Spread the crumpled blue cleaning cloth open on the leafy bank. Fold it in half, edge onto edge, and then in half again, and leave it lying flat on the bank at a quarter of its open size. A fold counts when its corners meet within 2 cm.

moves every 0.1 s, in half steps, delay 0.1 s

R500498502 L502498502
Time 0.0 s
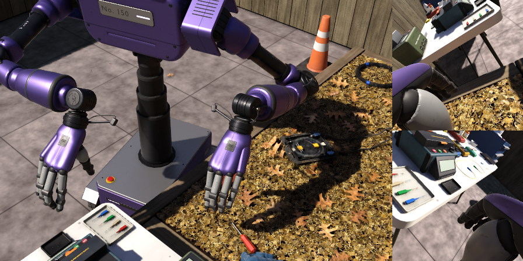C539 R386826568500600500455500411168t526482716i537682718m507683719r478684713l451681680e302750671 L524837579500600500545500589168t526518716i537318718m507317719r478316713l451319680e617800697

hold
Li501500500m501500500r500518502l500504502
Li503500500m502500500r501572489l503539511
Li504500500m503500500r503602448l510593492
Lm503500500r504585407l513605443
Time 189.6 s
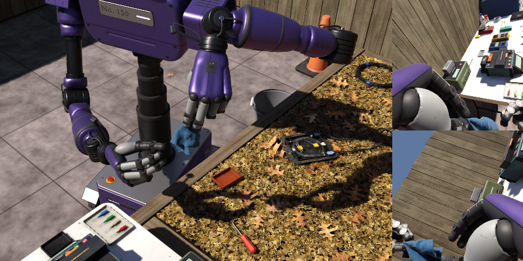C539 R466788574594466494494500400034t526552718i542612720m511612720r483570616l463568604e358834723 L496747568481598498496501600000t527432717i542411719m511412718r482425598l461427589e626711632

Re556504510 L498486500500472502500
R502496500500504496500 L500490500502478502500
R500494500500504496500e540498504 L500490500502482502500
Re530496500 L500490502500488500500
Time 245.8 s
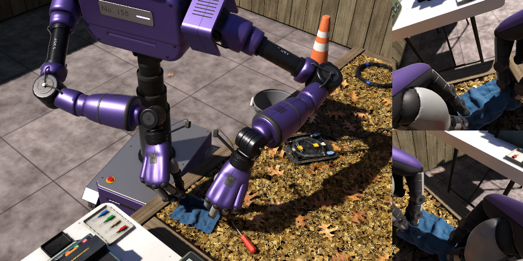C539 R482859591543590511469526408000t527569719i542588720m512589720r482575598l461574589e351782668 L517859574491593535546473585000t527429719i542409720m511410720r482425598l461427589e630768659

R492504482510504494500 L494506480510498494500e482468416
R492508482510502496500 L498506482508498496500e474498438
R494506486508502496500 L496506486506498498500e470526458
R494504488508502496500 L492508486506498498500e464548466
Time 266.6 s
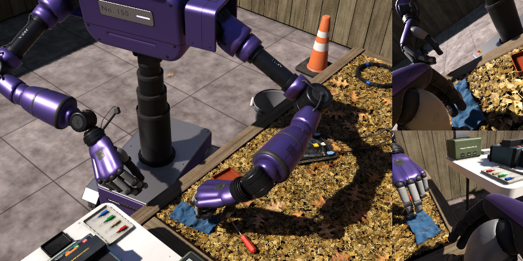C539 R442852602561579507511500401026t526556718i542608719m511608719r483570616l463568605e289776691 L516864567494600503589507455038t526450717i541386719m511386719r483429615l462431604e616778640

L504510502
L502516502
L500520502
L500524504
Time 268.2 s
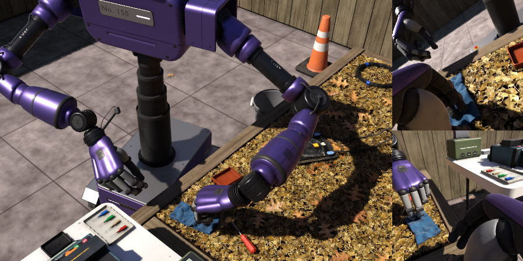C539 R442852602561579507511500401026t526556718i542608719m511608719r483570616l463568605e289776691 L516871566498600502589503455031t527449718i541391719m511393719r483429615l462431604e614781640

L492504508t499493499i500504500m500505500
L494504508500500504500t500492499i500504500m500505500
L494504506i500505500m500505500
L496504506502500504500t500494500i500505500m500505500
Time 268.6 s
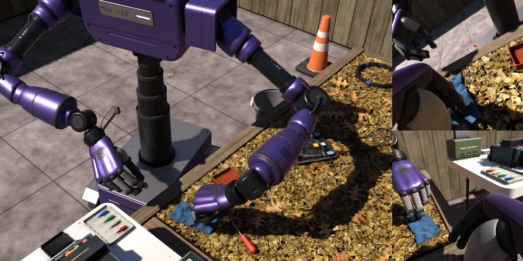C539 R442852602561579507511500401026t526556718i542608719m511608719r483570616l463568605e289776691 L515872567498600501589502455020t526443718i541396719m511398719r483429615l462431604e614781640

L494504508502500506500t500494500i500505500m500505500
L494506508t500493499i500505500m500505500
L494508508502500504500t500490499i500505500m500505500
L494508508502500504500t500491499i500505500m500505500
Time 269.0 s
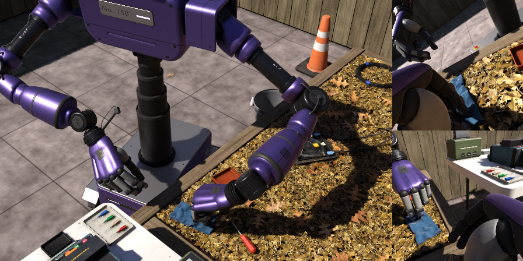C539 R442852602561579507511500401026t526556718i542608719m511608719r483570616l463568605e289776691 L514871568497600501589503455012t526442719i542402719m511404719r483429615l462431604e614781641

L494508508t500490499i500505500m500505500
L494508508502500506500t500491499i500505500m500505500
Lt500490499i500506500m500505500
Lt500489499i500506500
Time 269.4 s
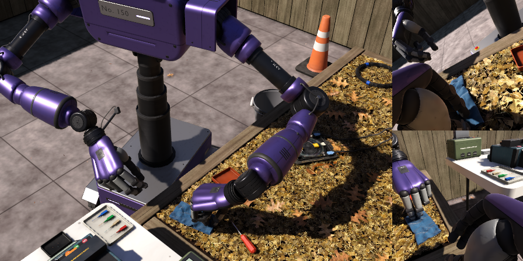C539 R442852602561579507511500401026t526556718i542608719m511608719r483570616l463568605e289776691 L513871568496600502589505454000t526436719i542408720m511411720r483429615l462431604e614782641

Lt500490499
Lt500491498
Lt501487496i499504498m500503498r500500499l501500499
Lt501482494i498506498m499506497r500500495l501499496
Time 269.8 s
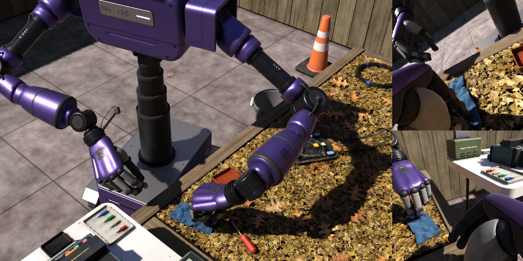C539 R442852602561579507511500401026t526556718i542608719m511608719r483570616l463568605e289776691 L513871568496600502589505454000t526432720i542413720m511413720r483429615l462431604e614782641

Lt502477492i498507497m499508496
Lr500500495l501499496
Lr499500495l501499496
Lr499499495l501499496
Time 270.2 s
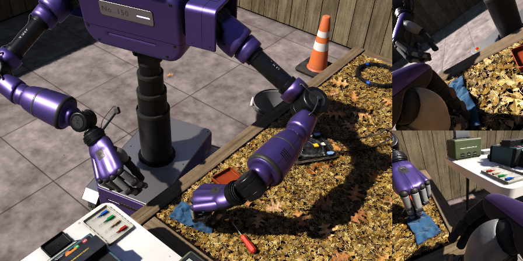C539 R442852602561579507511500401026t526556718i542608719m511608719r483570616l463568605e289776691 L513871568495600502589505454000t526428718i542414719m511414719r483429610l463430599e613782641

L498502506500498500500r500499495l501499496
L496496508500498498500r500499495l500499496
L494484508498500494500r500499495l500499496
L494472506496500492500r499499495l500499496
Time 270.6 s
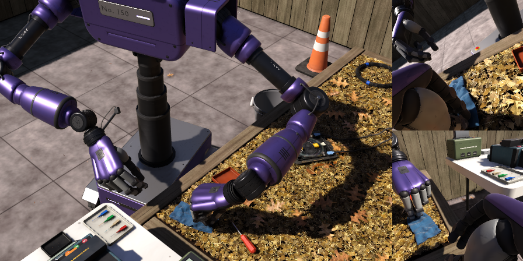C539 R442852602561579507511500401026t526556718i542608719m511608719r483570616l463568605e289776691 L512871569497600502589504455000t526428718i542414719m511414719r483429603l463428594e614782641

L494470504494500492500l500499496
L496476504496500494500r499498497l500499497
L500488504498500496500
Lr500497499
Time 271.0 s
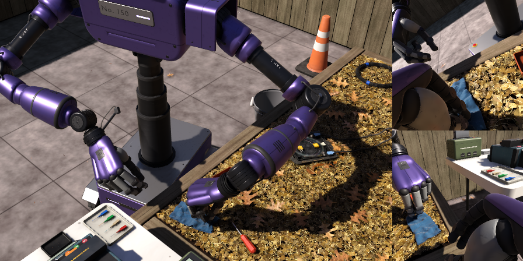C539 R442852602561579507511500401026t526556718i542608719m511608719r483570616l463568605e289775691 L511866569504600498589496455000t527428718i542413719m511414719r482427599l461427589e615778639

Lt500499500i499496500m500495500r500498500l501500501
Lr500501507l502503506
Lr500503511l502504510
Lt500496498i500502499m500501499
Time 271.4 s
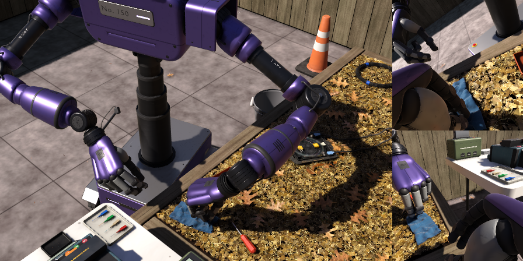C539 R442852602561579507511500401026t526556718i542608719m511608719r483570616l463568605e289776691 L511866569503600498589496455000t527427718i541409720m511410719r483427603l462429593e615778639

Li500502499r500500501l500500501
Lt500499499m500501500r500500499l500499500
Lt500498500r500501500
Lt500497500r499500500l501500500
Lt500499500i499500500m500499500l501500500
